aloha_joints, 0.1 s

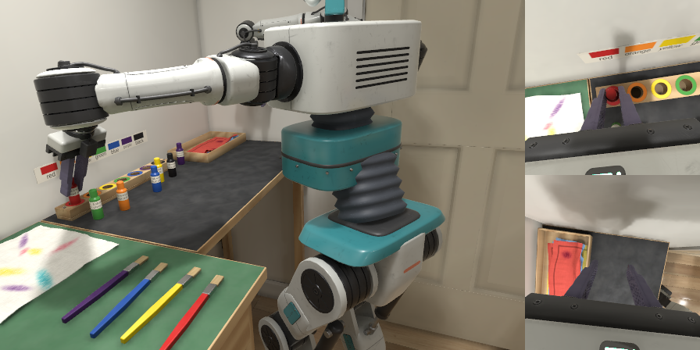R joints 111 12 -114 56 -74 86 -81, 619 -154 177, 13 -16 -98, -86 -50 -4, 60. L joints 100 91 -105 108 68 -68 52, 452 539 71, 38 22 -90, 50 -87 0, 25. Torso joints 310. Base. Camera -541 647 397, 77 -54 -34, -59 -80 -5
[1.743, 1.593, -1.839, 1.889, 1.183, -1.184, 0.908, 0.19, 1.943, 0.209, -1.993, 0.978, -1.288, 1.503, -1.406, 0.47, 0.310, 0.000, 0.000, 0.000]

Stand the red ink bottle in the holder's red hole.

[1.731, 1.591, -1.846, 1.888, 1.174, -1.167, 0.916, 0.17, 1.943, 0.210, -1.993, 0.978, -1.288, 1.503, -1.406, 0.47, 0.310, 0.000, 0.000, 0.000]
